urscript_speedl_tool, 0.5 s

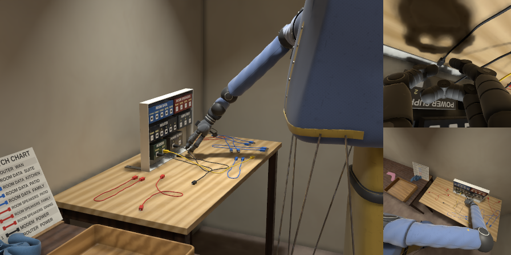R -19 696 2438, -61 80 -3, 6 0 -100, 0, tips 0 -29 171, 15 13 178, -15 -25 119. Base. Camera 1573, 0 23 97, 100 0 0

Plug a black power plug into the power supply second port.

speedl(in_tool([0.030, -0.020, 0.049, 0.00, 0.00, 0.00]), a=5)
rq_move(254)
set_thumb([0.000, 0.000, 0.000])
set_index([0.000, 0.000, 0.000])
set_middle([0.000, 0.000, 0.000])
set_base([0.000, 0.000, 0.000])
